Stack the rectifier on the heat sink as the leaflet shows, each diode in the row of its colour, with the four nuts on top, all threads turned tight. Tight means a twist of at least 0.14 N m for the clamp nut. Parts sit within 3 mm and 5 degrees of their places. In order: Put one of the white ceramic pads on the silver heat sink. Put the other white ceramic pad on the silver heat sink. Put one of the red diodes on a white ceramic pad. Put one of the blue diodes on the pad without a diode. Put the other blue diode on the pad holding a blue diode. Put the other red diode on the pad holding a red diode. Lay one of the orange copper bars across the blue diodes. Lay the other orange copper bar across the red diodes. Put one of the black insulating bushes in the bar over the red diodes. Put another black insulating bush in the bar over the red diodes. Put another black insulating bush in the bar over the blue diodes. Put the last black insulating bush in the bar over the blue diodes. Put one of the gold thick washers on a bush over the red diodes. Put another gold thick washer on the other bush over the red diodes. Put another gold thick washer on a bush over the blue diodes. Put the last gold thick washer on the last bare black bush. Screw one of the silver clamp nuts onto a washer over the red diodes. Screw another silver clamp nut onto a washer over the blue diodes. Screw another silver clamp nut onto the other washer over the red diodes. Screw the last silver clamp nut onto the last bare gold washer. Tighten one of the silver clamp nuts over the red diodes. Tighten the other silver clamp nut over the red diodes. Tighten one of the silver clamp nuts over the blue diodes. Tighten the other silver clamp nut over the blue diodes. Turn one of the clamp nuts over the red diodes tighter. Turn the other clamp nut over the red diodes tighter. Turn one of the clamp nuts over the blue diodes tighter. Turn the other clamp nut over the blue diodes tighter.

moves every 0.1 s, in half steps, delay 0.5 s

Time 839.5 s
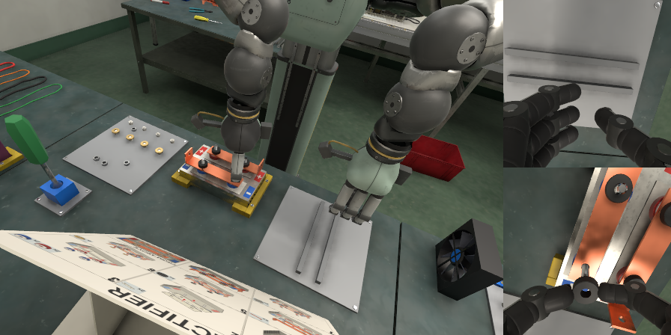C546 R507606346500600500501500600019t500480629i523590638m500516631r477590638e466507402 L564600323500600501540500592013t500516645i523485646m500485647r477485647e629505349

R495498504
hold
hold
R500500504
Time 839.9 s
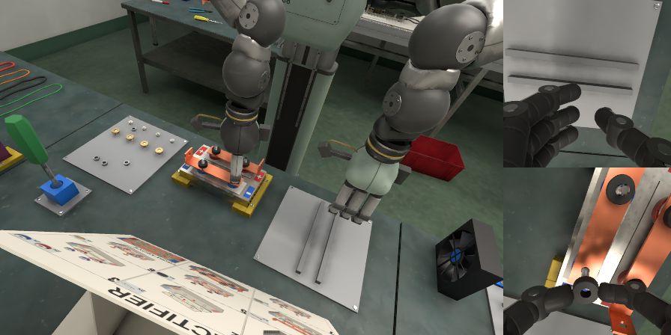C546 R507607346500600499501501600019t500480629i523590638m500516631r477590638e466507402 L563600324500600501540500592013t500516645i523485646m500485647r477485647e629505350

hold
hold
R498500501
R498504501
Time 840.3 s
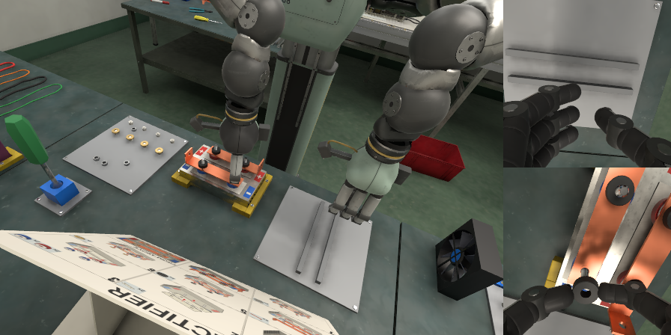C546 R507607346500600499501501600019t500480629i523590638m500516631r477590638e465507402 L563600324500600501540499592013t500516645i523485646m500485647r477485647e629505350

R501508502
R501508502
R499508503
R499510503
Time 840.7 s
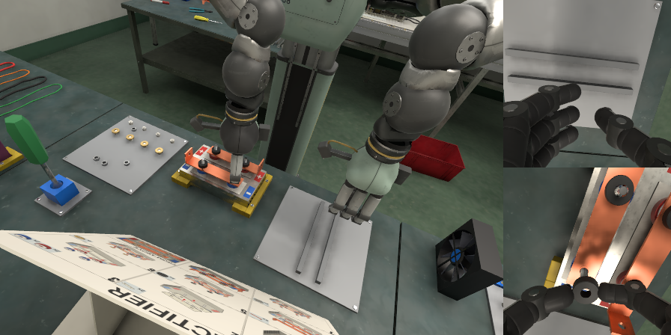C546 R507607347500600499501501600019t500480629i523590638m500516631r477590638e465507402 L563600324500600501540499592013t500516645i523485646m500485647r477485647e629505350

R499510503
R499508503500500500500
R499508503
R501510502
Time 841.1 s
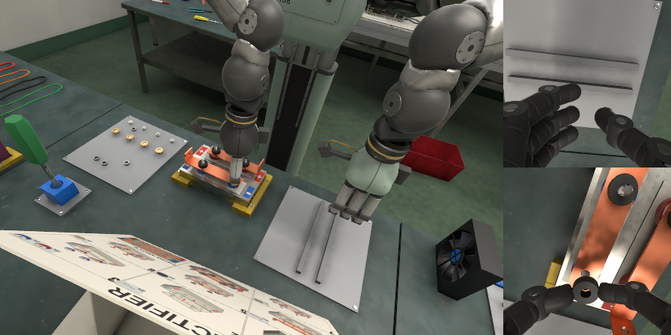C546 R507609346500600499501501600019t500480629i523590638m500516631r477590638e466508402 L563600324500600501540499592013t500516645i523485646m500485647r477485647e629505350

R499510503
R500510504
R500508504
hold
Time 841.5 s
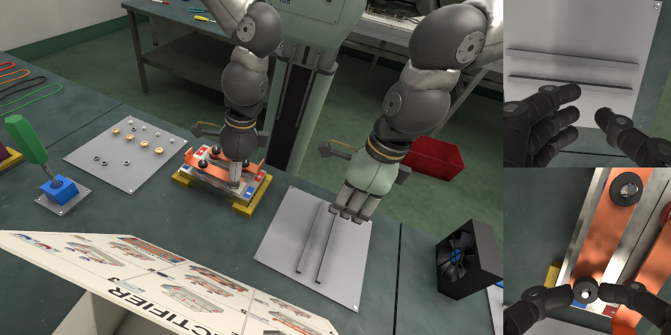C546 R507611346500600500501500600019t500480629i523590638m500516631r477590638e466510401 L563600324500600501540499592013t500516645i523485646m500485647r477485647e629505350

hold
Rm500496498
Ri500496503m500495498r500499501
Rt500501500i500499501m500498499
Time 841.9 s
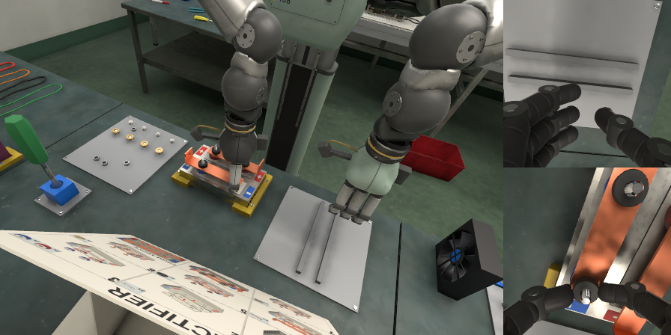C546 R507614346500600500501500600019t500480629i523593636m500516631r477590638e466511401 L563600324500600501540500592013t500516645i523485646m500485647r477485647e629505350

Rt500501500i500501500m500500501r500500499
Rt500499500m500501500r500500499
Ri500500499m500501500r500501499
R499500503t500498500i500499500m500501500
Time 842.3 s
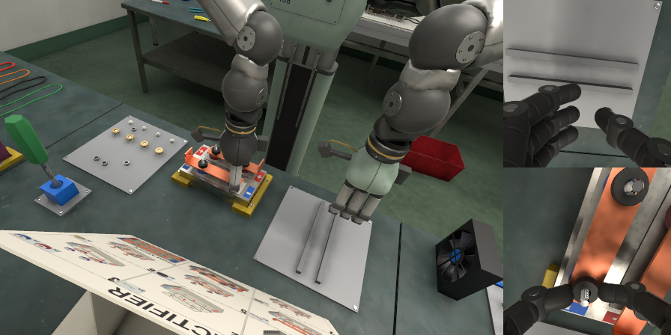C546 R507614346500600500501500600019t500480629i523593636m500516631r477590638e467512401 L563600324500600501540500592013t500516645i523485646m500485647r477485647e629505350

Rt500498500i500501499m500502500
Rt500497500i500499501m500503500
Rm500503500
Rm500503500
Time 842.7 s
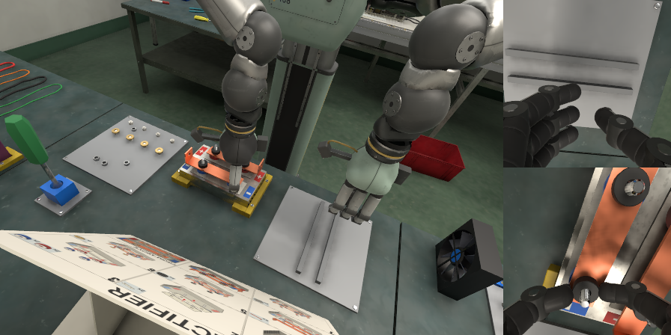C546 R507614346500600500501500600021t500479629i523595636m500517631r477589638e466512401 L563600324500600501540499592013t500516645i523485646m500485647r477485647e629505350

hold
R499494503
R499488503
R499472503t500501500m500500501
R499452503i500502498r500504498
R482444514i500506496m500501500r500507495
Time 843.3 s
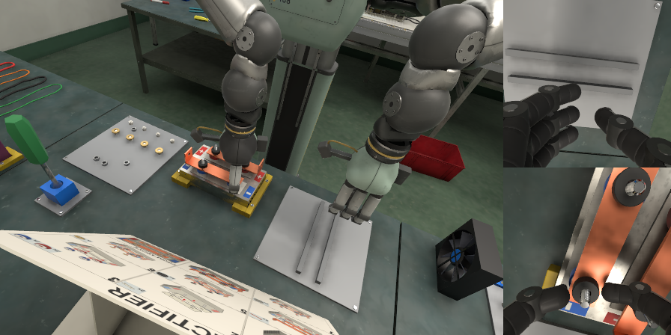C546 R507614346500600500501500600026t500476629i523595635m500520630r477590638e466512401 L563600324500600501540500592013t500516645i523485646m500485647r477485647e629505350

R449456533i500507495r500509494
R422474546i500505496r500507494
R408490555i500503498r500505496
R406498555i500502498r500503497e426488551
